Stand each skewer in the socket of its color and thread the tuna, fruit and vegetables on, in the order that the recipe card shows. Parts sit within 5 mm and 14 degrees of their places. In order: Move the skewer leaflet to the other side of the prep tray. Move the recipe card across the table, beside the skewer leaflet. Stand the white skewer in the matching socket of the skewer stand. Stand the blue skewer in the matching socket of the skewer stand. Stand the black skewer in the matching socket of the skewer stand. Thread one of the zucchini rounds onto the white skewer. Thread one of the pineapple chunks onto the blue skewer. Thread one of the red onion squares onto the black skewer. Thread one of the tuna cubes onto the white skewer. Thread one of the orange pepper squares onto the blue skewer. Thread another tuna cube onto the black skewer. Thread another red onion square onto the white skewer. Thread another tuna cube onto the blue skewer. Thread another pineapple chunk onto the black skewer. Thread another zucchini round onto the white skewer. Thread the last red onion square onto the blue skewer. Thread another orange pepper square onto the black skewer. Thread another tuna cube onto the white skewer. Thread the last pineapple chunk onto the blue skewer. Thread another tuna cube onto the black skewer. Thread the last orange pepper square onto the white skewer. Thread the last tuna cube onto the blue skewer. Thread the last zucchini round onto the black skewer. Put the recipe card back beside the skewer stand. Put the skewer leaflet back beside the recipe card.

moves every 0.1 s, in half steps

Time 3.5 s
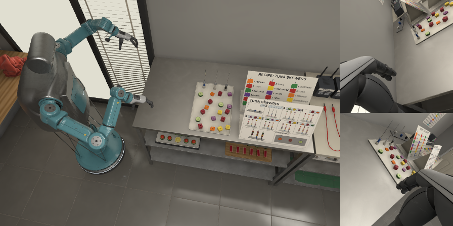C558 R440806448500600500599500517096t515488623i521606624m504606625e388786383 L414782557500600500401500484096t515512623i521394624m504394625e343768598

hold
E490504
E466513
E433525
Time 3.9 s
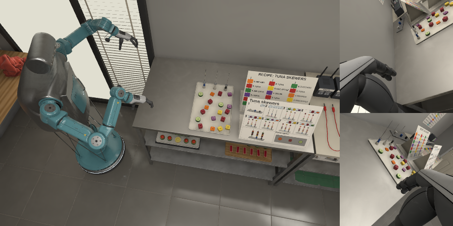C558 R440806448500600500599500517096t515488623i521606624m504606625e388786383 L414782557500600500401500484096t515512623i521394624m504394625e343768598

E401537
E380545
E373548
E382545
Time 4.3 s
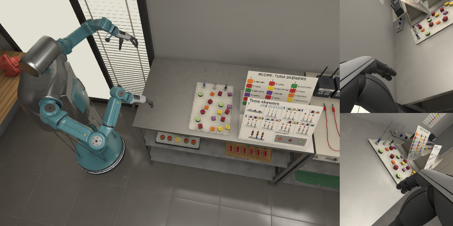C558 R440806448500600500599500517096t515488623i521606624m504606625e388786383 L414782557500600500401500484096t515512623i521394624m504394625e343768598

E406536
E441522
hold
hold
